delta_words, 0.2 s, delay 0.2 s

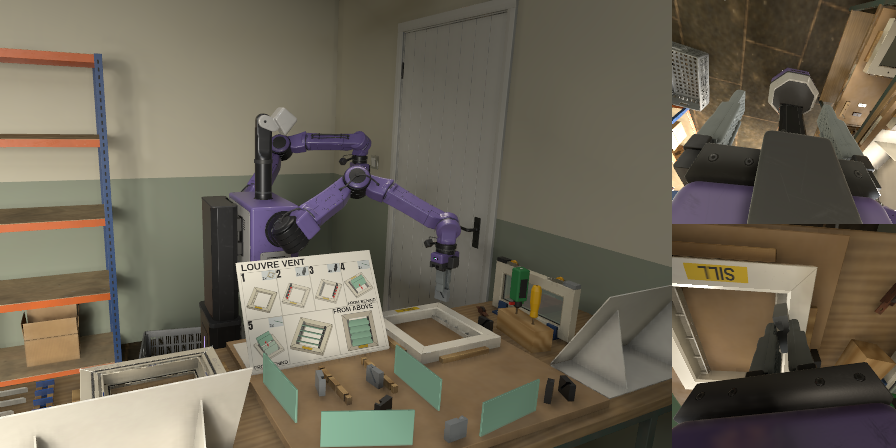R 375 567 1623, 0 100 0, 76 0 65, 15. L 106 337 2167, 0 100 0, 41 0 -91, 94. Base. Camera 708, 1 22 98, 100 -3 0

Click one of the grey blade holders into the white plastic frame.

R left 4 down 16 near 8 cw 14 close 15 L right 0 B500500500
